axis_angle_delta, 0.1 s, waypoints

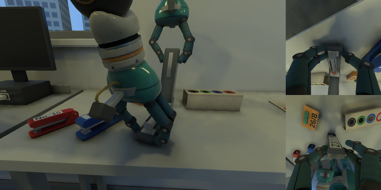R 525 -197 160, -16 4 -99, -46 -89 4, 38, tips 0 -22 144, 12 39 147, -12 27 150. L 398 -92 21, 21 -29 -93, 71 70 -6, 37, tips 0 28 145, 12 -28 147, -12 -23 145. Base. Head -15 18. Camera 181 -24 170, 92 -25 -31, -26 -97 0

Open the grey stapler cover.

right position: 0.2 -0.2 -0.2; rotation: -0.45 -0.90 0.02 0.3; gripper: 2.4; thumb: 0.0 1.1 -0.3; index: 0.0 0.0 0.0; middle: 0.0 -1.7 -0.4
left position: 0.0 0.0 -0.2; rotation: 0.83 -0.08 -0.55 0.7; gripper: 2.3; thumb: 0.0 -1.7 -0.5; index: 0.0 1.5 -0.4; middle: 0.0 0.6 -0.1
base: 0.1 0.1 0.0
head: 0.1 -0.2
